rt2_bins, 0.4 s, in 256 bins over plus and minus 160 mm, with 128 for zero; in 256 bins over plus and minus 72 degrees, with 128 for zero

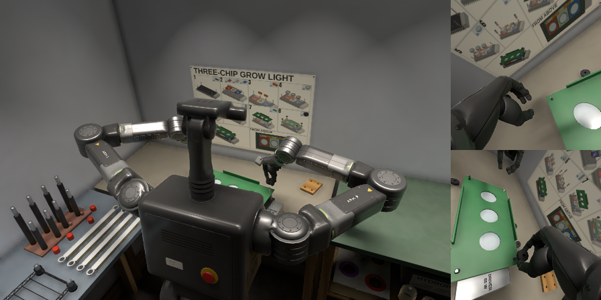R 459 -56 134, -1 0 -100, 72 69 0, 13, tips 15 27 125, 15 64 126, 7 46 63, -11 43 55, -22 42 51. L 494 268 153, 0 0 -100, -100 2 0, 18, tips 15 -30 125, 24 -63 126, 6 -63 125, -10 -40 66, -21 -39 60. Base. Camera -460 -323 896, 76 37 -54, 39 -92 -7

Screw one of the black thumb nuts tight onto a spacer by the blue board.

0 128 128 115 127 129 128 255 129 128 128 128 128 128 128 128 128 128 128 128 128 128 128 128 128 128 128 128 128 207 128 128 128 128 128 128 128 128 128 128 128 128 128 128 128 128 128 128
